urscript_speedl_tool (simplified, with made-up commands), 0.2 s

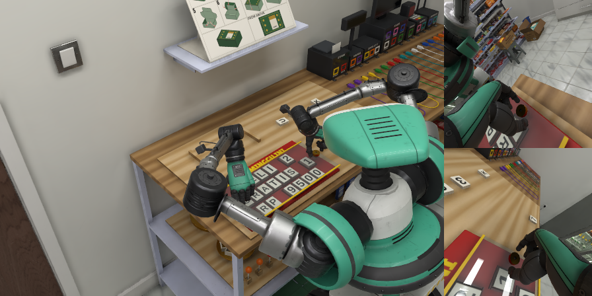R 291 1003 1242, -1 100 0, 83 1 56, 23, tips 15 20 124, 15 74 125, 6 43 74, -10 41 66, -21 39 60. L -2 1004 998, -1 100 -1, -23 1 97, 24, tips 15 -20 125, 15 -74 126, 6 -44 74, -10 -40 66, -21 -39 59. Base. Camera 1898, -3 62 79, 100 5 0

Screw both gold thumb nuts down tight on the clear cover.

right: speedl(in_tool([0.001, 0.000, -0.008, 0.00, 0.00, -0.27]), a=5)
right: rq_move(194)
right: set_thumb([0.000, 0.000, 0.000])
right: set_index([0.000, 0.000, 0.000])
right: set_middle([0.000, 0.000, 0.000])
right: set_ring([0.000, 0.000, 0.000])
right: set_little([0.000, 0.000, 0.000])
left: speedl(in_tool([0.000, -0.001, -0.007, 0.00, 0.00, -0.31]), a=5)
left: rq_move(192)
left: set_thumb([0.000, 0.000, 0.000])
left: set_index([0.000, 0.000, 0.000])
left: set_middle([0.000, 0.000, 0.000])
left: set_ring([0.000, 0.000, 0.000])
left: set_little([0.000, 0.000, 0.000])
set_base([0.000, 0.000, 0.00])
